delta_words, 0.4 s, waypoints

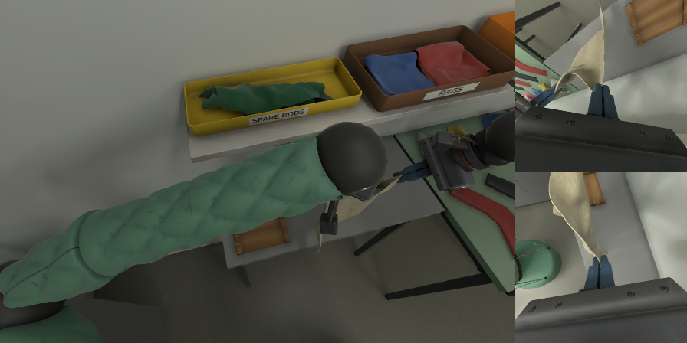R 324 498 286, -49 86 14, -13 -22 97, 2. L 149 430 241, 23 90 37, -85 0 53, 2. Base. Camera 748, -2 85 52, 100 3 0

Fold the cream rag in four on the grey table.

R right 9 up 22 tipaway 4 cw 1 tipright 8 close 2 L left 5 down 26 near 3 tipaway 6 cw 15 tipleft 3 close 1 B500500500
